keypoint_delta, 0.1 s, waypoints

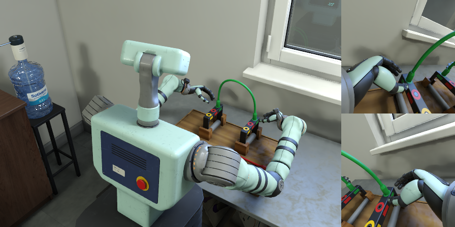R 384 935 1265, -71 49 50, 61 7 79, 31, tips 13 18 104, 18 61 105, 4 62 105. L 160 935 1430, 68 50 -53, -58 -6 -81, 32, tips 13 -17 104, 17 -61 105, 3 -61 105. Base. Camera 1092, -2 58 82, 100 3 0

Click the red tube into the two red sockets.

R493471470535559478544556483t500499500i500500500m500500500 L481472480466558527471553535t500500500i500500500m500500499 B501500501
